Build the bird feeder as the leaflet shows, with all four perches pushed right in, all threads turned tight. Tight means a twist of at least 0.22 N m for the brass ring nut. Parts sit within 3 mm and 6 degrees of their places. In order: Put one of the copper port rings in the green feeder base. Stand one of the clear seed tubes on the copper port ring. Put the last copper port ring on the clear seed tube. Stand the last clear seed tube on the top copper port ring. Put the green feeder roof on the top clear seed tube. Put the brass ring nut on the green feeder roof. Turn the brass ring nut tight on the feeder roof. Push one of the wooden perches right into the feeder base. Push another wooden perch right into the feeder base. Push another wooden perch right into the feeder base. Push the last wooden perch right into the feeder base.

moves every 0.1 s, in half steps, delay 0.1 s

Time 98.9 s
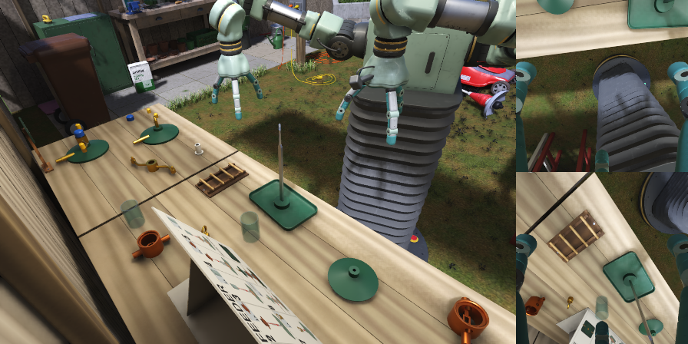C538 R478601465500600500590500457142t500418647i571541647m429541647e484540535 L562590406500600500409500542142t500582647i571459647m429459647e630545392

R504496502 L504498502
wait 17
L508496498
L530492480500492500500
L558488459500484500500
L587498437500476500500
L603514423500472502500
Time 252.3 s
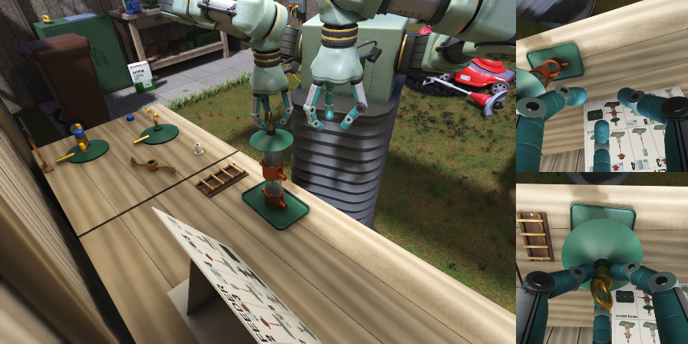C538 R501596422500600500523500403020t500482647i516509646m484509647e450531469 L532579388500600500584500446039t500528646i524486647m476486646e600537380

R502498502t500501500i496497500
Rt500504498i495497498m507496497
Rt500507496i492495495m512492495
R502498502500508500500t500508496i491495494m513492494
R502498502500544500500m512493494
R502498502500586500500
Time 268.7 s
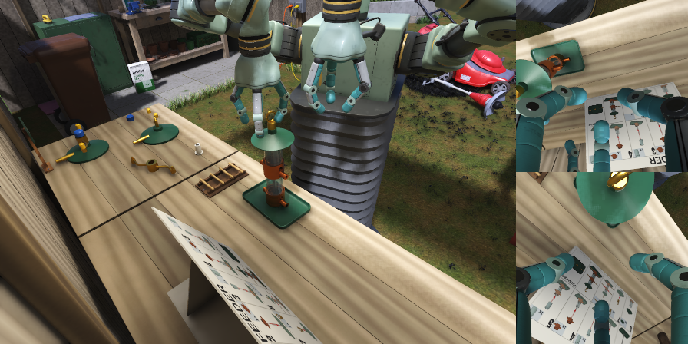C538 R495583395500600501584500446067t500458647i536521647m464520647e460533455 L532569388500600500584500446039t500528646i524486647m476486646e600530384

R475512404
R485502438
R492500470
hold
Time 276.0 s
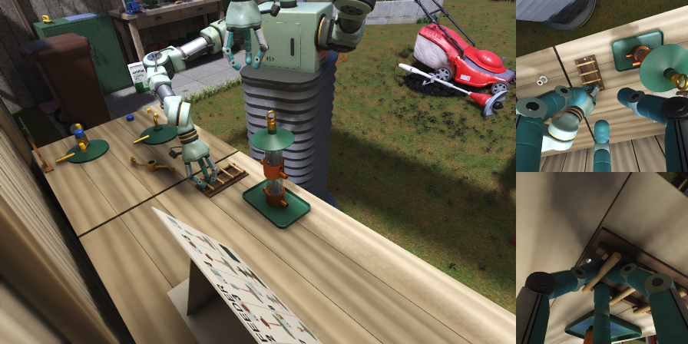C538 R446662446523594475574500567014t500484647i512508646m486508647e405588524 L488569457500600500584500445039t500528646i524486647m476486646e556530452

Rt500499500i501499500m505497500
Rt500503498i498497498m503498498
Rt500507497i494495496m506496496
Rt500511495i490493494m508494494
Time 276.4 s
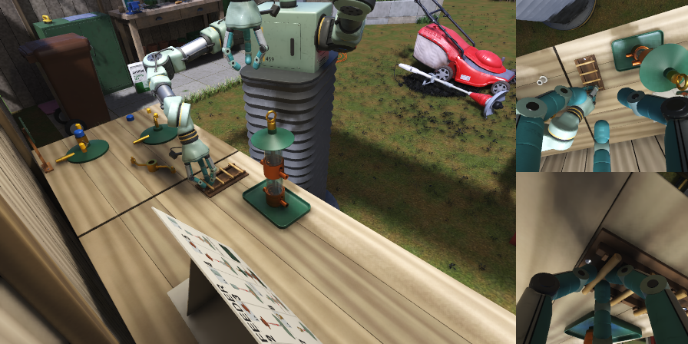C538 R446662446523594475574500567008t500485647i509507646m491506647e405589524 L488569457500600500584500445039t500528646i524486647m476486646e556530452

hold
Rt500507497i497495498m502495498
L502498502
hold
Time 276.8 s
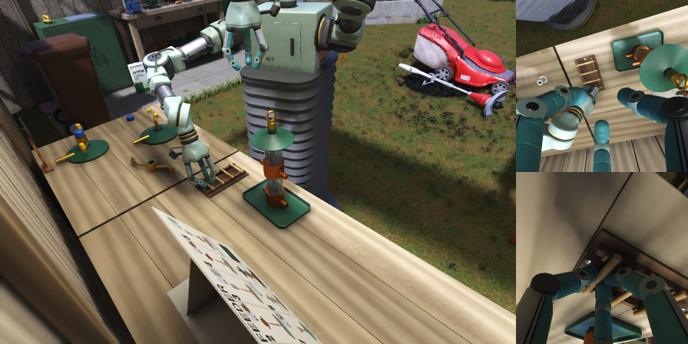C538 R446662446523594475574500567005t500487647i507506645m493505645e405589524 L488569457500600500584500445039t500528646i524486647m476486646e556530452

Rt500508496
hold
hold
R508462504500502500500i498494497m501495498
R520430508502502502500
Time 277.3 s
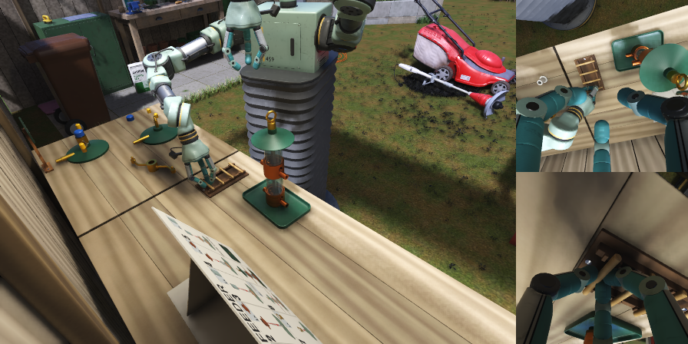C538 R446662446523594475574500567005t500487647i507506646m493505645e405589524 L488569457500600500584500445039t500528646i524486647m476486646e556530452

R554424517502504502500
R592446527504506504500
R622482529506506504500
R632508525506506506500
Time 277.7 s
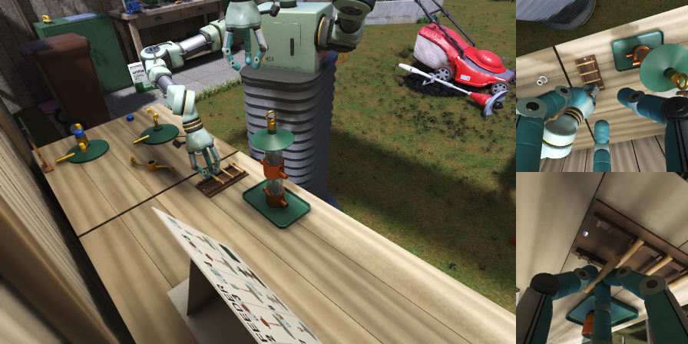C538 R453652448522595476575500566005t500487647i507506645m493505645e405582522 L488569457500600500584500445039t500528646i524486647m476486646e556530452

R632528511506506504500t500509496i498494499m500495499
R626538495506506504500
R604536477504506504500
R576528465
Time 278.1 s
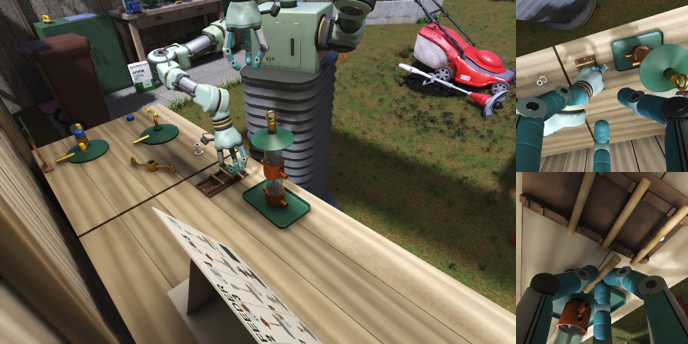C538 R474655451518596478578500563005t500487647i507506646m493505645e415584512 L488569457500600500584500445039t500528646i524486647m476486646e556530452

R544514470
R520506484
hold
hold
